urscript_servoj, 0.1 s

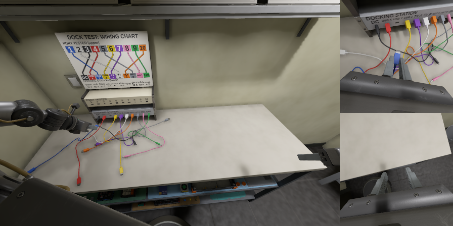R joints 127 71 -123 128 -65 -4 -55, 473 -400 244, 41 14 -90, 34 -94 1, 50. L joints 3 102 -37 115 -23 -11 -77, 429 568 126, 54 -4 -84, -6 -100 0, 15. Torso joints 814. Base. Camera 129 24 655, 70 21 -69, 29 -96 0
servoj([2.2225, 1.2429, -2.1391, 2.2332, -1.1293, -0.0727, -0.9591]) # right
rq_move(139) # right
servoj([0.0606, 1.7760, -0.6389, 2.0079, -0.4040, -0.1865, -1.3500]) # left
rq_move(220) # left
set_torso([0.814])
set_base([0.000, 0.000, 0.0000])

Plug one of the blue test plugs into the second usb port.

servoj([2.2230, 1.2425, -2.1388, 2.2345, -1.1295, -0.0725, -0.9575]) # right
servoj([0.1001, 1.5300, -0.3665, 2.0120, -0.8268, -0.4423, -1.1215]) # left
rq_move(255) # left
set_base([0.000, 0.000, 0.0001])
